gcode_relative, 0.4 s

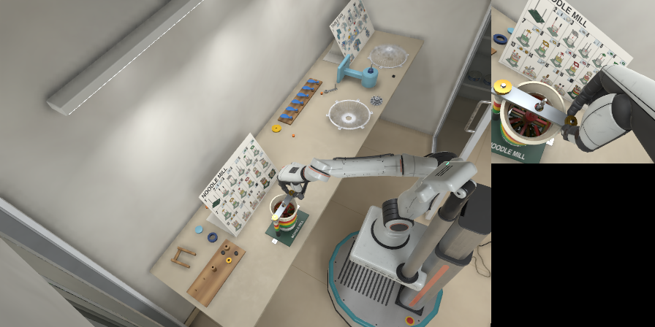R 500 127 198, 0 0 -100, 99 -15 0, 7, tips 20 45 176, 23 84 177, 10 62 90, -14 60 80, -31 59 73. Base. Camera 88 813 1527, 41 -44 -80, -85 -50 -16

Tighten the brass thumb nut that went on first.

G91 G1 X1.3 Y-0.5 Z0.1 A-0.1 B-0.4 C-15.7 S0.0
M100 (thumb) 1.4 11.0 -4.1
M100 (index) 1.5 -9.2 -4.3
M100 (ring) 0.2 1.0 -0.4
